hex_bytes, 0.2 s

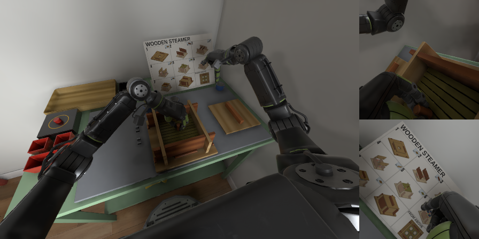R 150 327 575, -3 94 34, -50 -31 81, 71, tips 15 -12 123, 16 104 124, 6 43 76, -10 41 66, -22 39 60. L -8 428 315, 9 99 9, -99 8 10, 5, tips 15 -37 123, 25 -59 125, 6 -56 125, -10 -43 56, -22 -41 51. Base. Head -19 51. Camera 521, 0 77 63, 100 0 0

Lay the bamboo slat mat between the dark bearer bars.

7E280980181180081C5B67F986A80D7F677E80D800800800800800800800800800800800800800800800FFF7FA86A83181D7978397FE7DF813800800800800800800800800800800800
